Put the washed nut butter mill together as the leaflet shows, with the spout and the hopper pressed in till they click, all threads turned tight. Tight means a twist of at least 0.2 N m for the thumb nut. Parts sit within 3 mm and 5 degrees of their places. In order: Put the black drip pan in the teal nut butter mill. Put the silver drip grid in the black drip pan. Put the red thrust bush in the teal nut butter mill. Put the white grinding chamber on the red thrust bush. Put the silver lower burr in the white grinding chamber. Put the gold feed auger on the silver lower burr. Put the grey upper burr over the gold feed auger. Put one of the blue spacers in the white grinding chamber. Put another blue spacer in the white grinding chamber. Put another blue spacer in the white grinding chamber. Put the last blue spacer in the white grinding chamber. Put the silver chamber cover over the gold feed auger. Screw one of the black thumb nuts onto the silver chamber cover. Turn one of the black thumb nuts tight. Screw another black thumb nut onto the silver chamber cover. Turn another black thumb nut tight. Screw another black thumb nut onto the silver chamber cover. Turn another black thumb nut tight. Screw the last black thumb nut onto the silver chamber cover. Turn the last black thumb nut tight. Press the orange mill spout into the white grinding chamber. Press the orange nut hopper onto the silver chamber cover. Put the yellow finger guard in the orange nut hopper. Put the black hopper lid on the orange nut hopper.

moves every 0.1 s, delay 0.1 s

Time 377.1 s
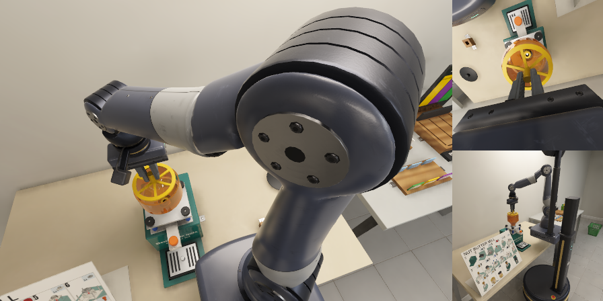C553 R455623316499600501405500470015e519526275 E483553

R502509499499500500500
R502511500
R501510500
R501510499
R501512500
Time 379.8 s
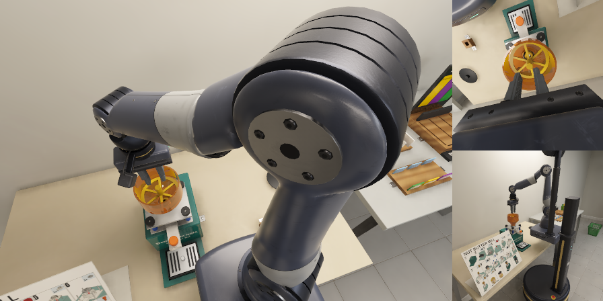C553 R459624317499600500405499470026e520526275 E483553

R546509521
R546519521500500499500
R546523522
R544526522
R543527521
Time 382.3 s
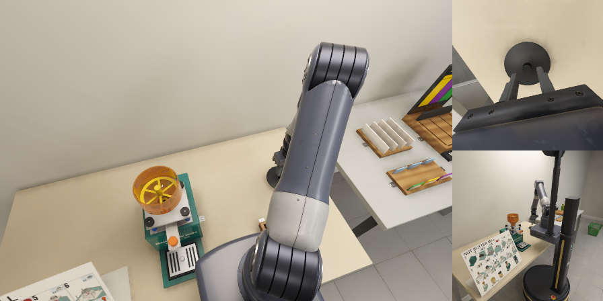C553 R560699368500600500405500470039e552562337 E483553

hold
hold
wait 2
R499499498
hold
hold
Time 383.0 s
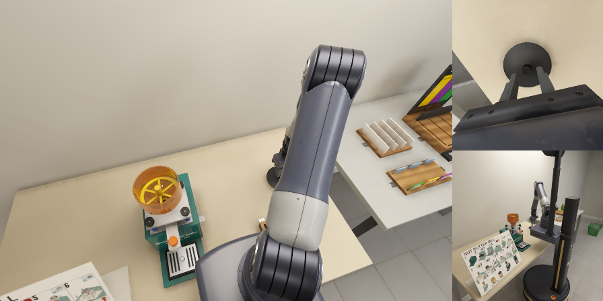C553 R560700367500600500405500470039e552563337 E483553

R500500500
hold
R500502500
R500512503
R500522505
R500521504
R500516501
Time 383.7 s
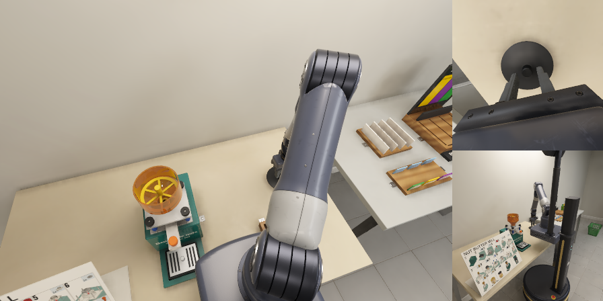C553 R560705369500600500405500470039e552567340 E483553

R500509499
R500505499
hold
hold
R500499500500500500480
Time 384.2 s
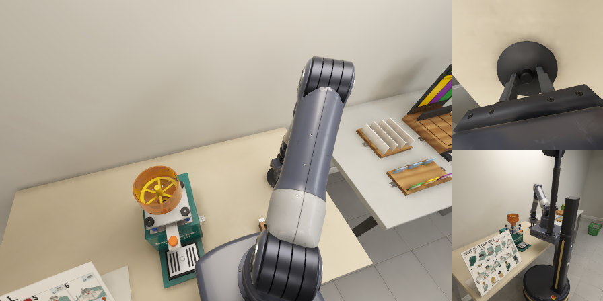C553 R560710369500600500405500470039e553572343 E483553

hold
hold
hold
hold
hold
R499483498500500500495
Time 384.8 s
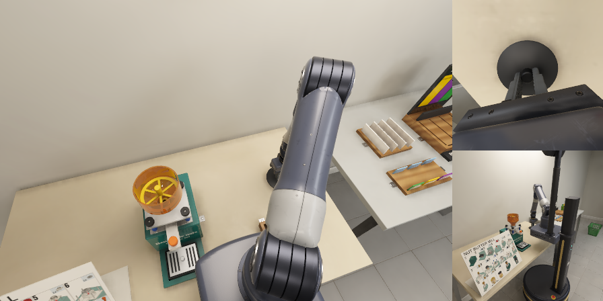C553 R560710369500600500405500470023e553572343 E483553

R496466497
R489455494
R482453490
R476452487
R472455485
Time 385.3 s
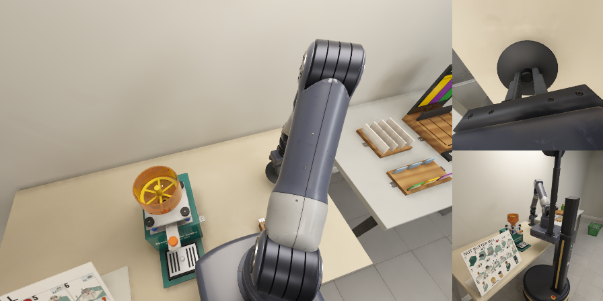C553 R556693367500600500405500470023e547557333 E483553

R470457483
R468460482
R467462482
R465462481
R465463481
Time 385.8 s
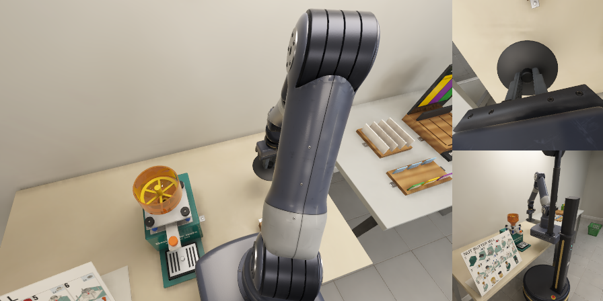C553 R539670358500600500405500470023e535539314 E483553

R464464481
R464465480
R463465480
R462465480
R463466481
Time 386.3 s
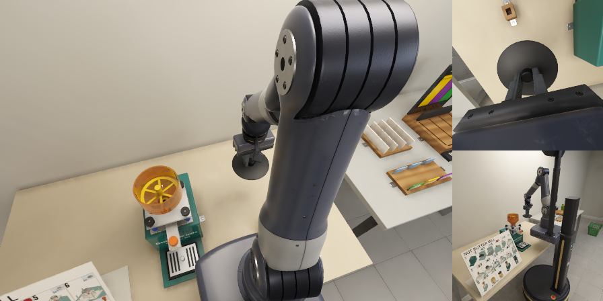C553 R519650347500600500405500470023e527529291 E483553

R462465481
R462466481
R462467481
R461468480
R459469480
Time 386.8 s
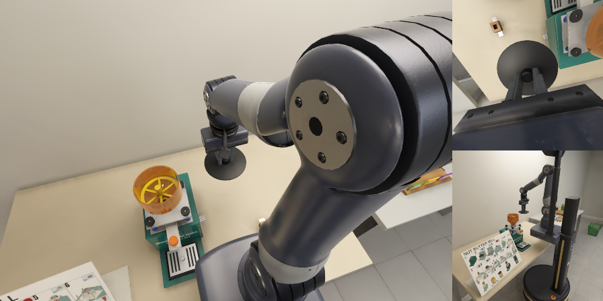C553 R499632336500600500405500470023e528526273 E483553

R458471479
R456477478
R456485478
R465503483
R477518489
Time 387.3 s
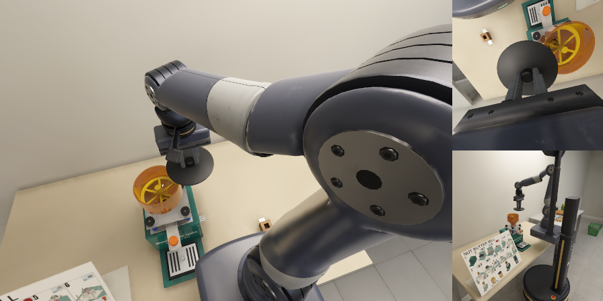C553 R476618324500600500405500470023e529525268 E483553

R489516495
hold
hold
hold
hold
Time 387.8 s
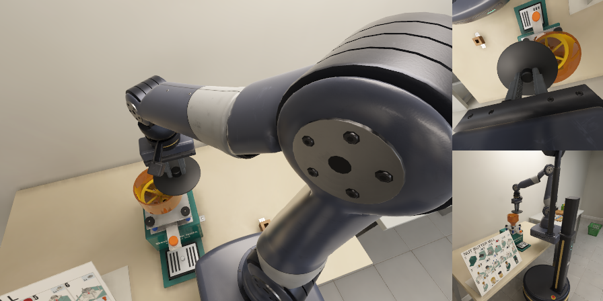C553 R470624321500600499405499470023e526526271 E483553

hold
R501500501
hold
R501500501
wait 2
R486499496
R471498491
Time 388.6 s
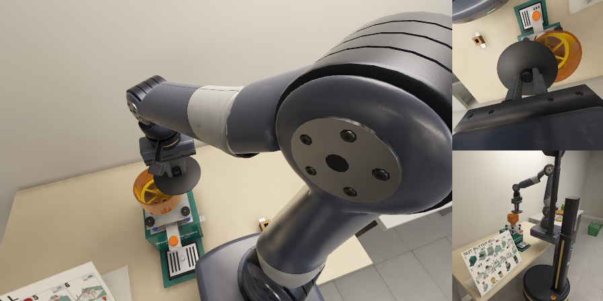C553 R470624321500600499405499470023e526526271 E483553

R468500490
R473503492
R483509495
R494513498
R500512500
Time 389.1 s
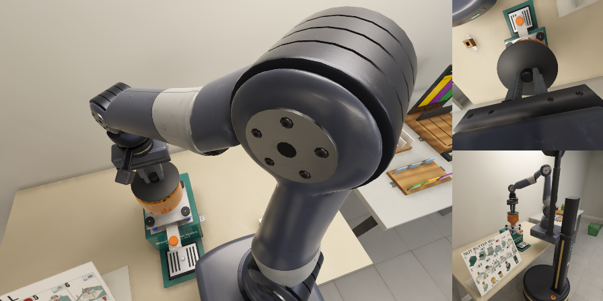C553 R456626317500600499405500470023e518527276 E483553

R502509500
R501505500
hold
R501500500
hold
R501500500501499500511
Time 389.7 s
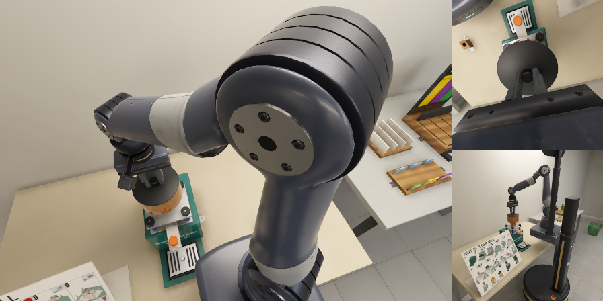C553 R456630317500600499405499470023e516527277 E483553

hold
hold
hold
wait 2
R501486500
R501472499
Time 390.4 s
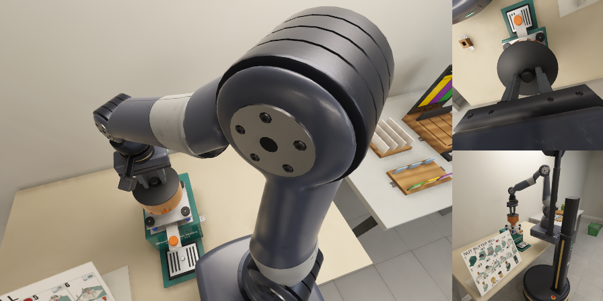C553 R456630316500600500405500469034e516527277 E483553

R503464494
R505463488
R508467477
R510474469
R511482470
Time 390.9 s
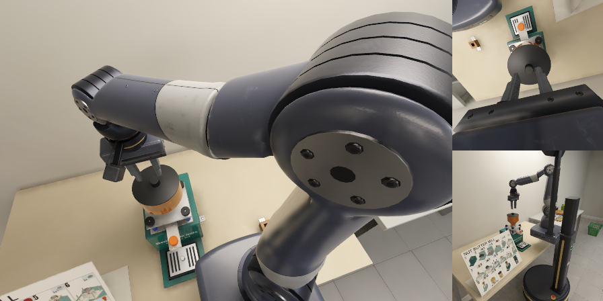C553 R457613311500600500405500469034e526525270 E483553

R508490478
R504496489
hold
R501500500
hold
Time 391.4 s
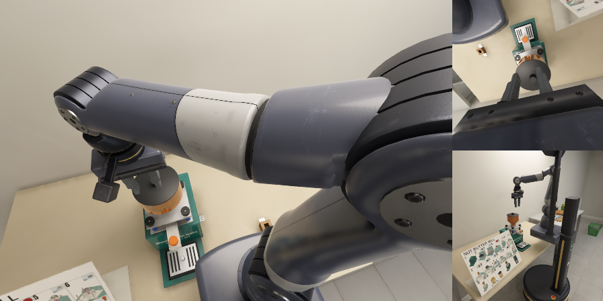C553 R460607301500600500405500469034e534525266 E483553

hold
hold
hold
hold
hold
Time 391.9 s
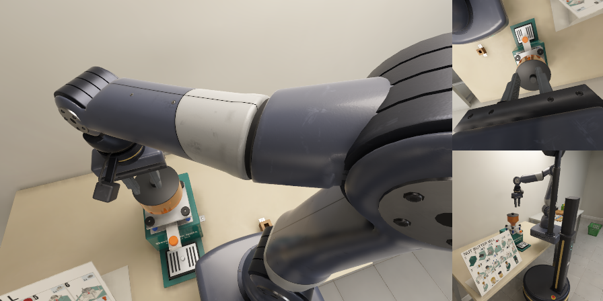C553 R460607301500600500405500469034e533525266 E483553

hold
hold
hold
hold
hold
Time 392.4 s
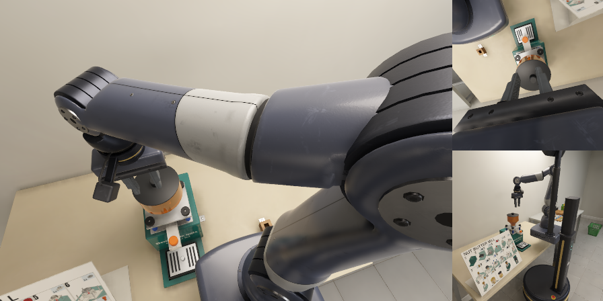C553 R460607301500600500405500469034e533525266 E483553

done
